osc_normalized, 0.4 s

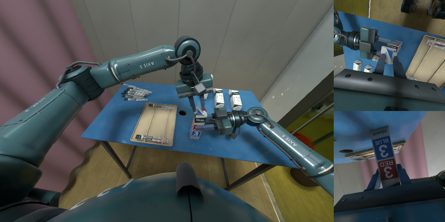R 438 -79 95, 1 94 -35, -100 1 0, 42. L 439 -63 186, 0 -33 -94, 0 94 -33, 22. Base. Camera 110 12 473, 71 10 -70, 14 -99 0

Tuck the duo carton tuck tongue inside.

[0.000, 0.000, 0.000, 0.000, 0.000, 0.000, 0.26, -0.003, -0.044, 0.017, 0.231, 0.002, 0.000, 0.60, 0.000, 0.000, 0.000]
